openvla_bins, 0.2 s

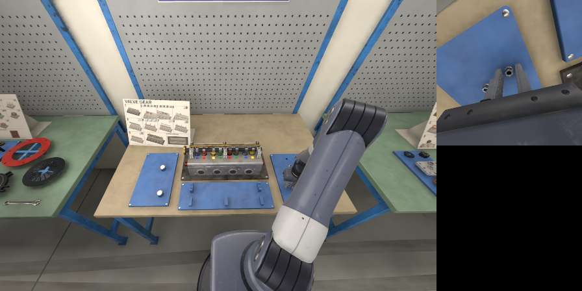R 378 213 830, -1 67 74, -99 -12 10, 24. Base. Head 0 48. Camera 778, 0 -67 -74

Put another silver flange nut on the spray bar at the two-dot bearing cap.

128 128 129 128 129 130 1 128 128 128 128 128
